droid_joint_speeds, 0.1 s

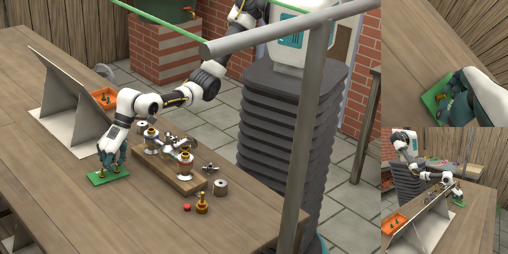R joints 33 11 71 12 -66 -4, 612 -320 23, -1 0 -100, 100 0 -1, 4, tips 17 33 106, 18 61 108, 6 43 74, -10 40 66, -21 39 59. Torso joints 400. Base. Camera 1564 582 949, -72 -47 -51, -56 83 2

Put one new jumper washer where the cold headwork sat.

[0.00, 0.00, 0.00, 0.00, 0.00, 0.00, 0.99, 0.000, 0.000, 0.000, 0.001, -0.010, 0.000, 0.000, 0.000, 0.000, 0.000, 0.000, 0.000, 0.000, 0.000, 0.000, 0.000, 0.000, 0.000, 0.00]
